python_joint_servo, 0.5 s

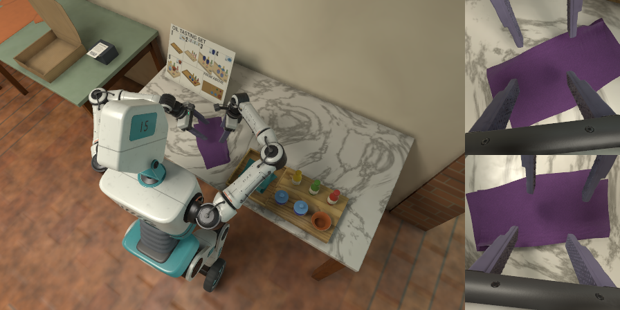R joints 106 25 -103 81 -55 76 -63, 476 -35 66, -17 33 -93, 91 42 -1, 80. L joints 99 45 -93 117 -89 60 8, 454 50 66, 24 -44 -86, -91 -41 -5, 80. Torso joints 224. Base. Camera -157 -509 1246, 40 28 -87, 47 -88 -6
right.servo_j([1.842, 0.433, -1.798, 1.422, -0.964, 1.330, -1.104])
right.gripper.move(0.080)
left.servo_j([1.731, 0.781, -1.621, 2.046, -1.554, 1.054, 0.131])
left.gripper.move(0.080)
torso.move(0.224)
base.move(0.000, 0.000, 0.000)

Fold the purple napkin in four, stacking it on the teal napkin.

right.servo_j([1.780, 0.312, -1.748, 1.211, -0.951, 1.461, -1.413])
left.servo_j([1.744, 0.830, -1.638, 2.249, -1.767, 1.057, 0.625])
